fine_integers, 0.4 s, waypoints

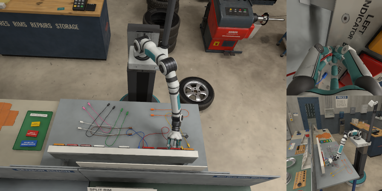R 773 262 998, 88 -10 -47, 32 -62 71, 4, tips 0 -16 146, 6 -6 142, 5 4 141, -4 8 142, -14 3 144. Base. Camera 1206 4 2393, -55 1 -84, -3 100 4
77338,26170,99772,21269,9434,12032,424,0,-1559,14553,560,-633,14179,461,353,14081,-448,777,14224,-1447,338,14386,0,0,0

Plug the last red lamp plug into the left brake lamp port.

78494,26188,99790,21260,9428,12047,1347,0,936,12764,-1834,587,11986,-1020,-1502,12103,1047,-1523,12033,1842,333,11891,43,-60,-7
